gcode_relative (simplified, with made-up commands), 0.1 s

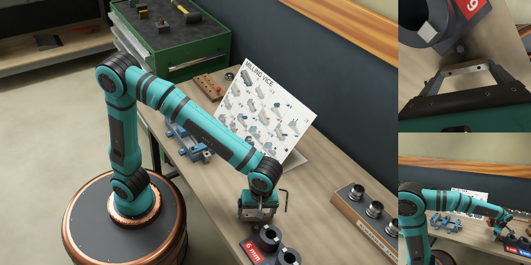R 345 -504 843, 0 0 -100, -89 46 0, 100. Camera -142 -941 1842, 36 62 -70, 87 -50 1

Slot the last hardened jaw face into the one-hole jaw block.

G91 G1 X-0.8 Y10.9 Z19.2 A0.0 B0.0 C0.0 S89.7
